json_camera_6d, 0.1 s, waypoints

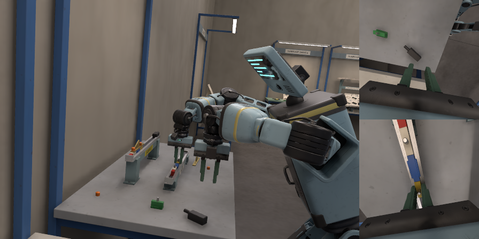R -6 196 1507, -10 98 17, -98 -12 13, 13. L 95 193 1047, -10 98 16, 98 12 -14, 30. Base. Camera 501, 10 -98 -16
{"right": {"position": [-0.006, 0.196, 1.507], "rotation": [-0.151, 0.152, -0.977, -0.984, -0.120, 0.134], "gripper": 0.013}, "left": {"position": [0.095, 0.193, 1.047], "rotation": [0.154, -0.140, 0.978, 0.983, 0.122, -0.138], "gripper": 0.030}, "base": [0.000, 0.000, 0.000]}

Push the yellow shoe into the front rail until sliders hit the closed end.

{"right": {"position": [-0.016, 0.205, 1.446], "rotation": [-0.136, 0.148, -0.980, -0.986, -0.118, 0.119], "gripper": 0.000}, "left": {"position": [0.095, 0.193, 1.047], "rotation": [0.153, -0.137, 0.979, 0.983, 0.124, -0.136], "gripper": 0.030}, "base": [0.000, 0.001, 0.000]}
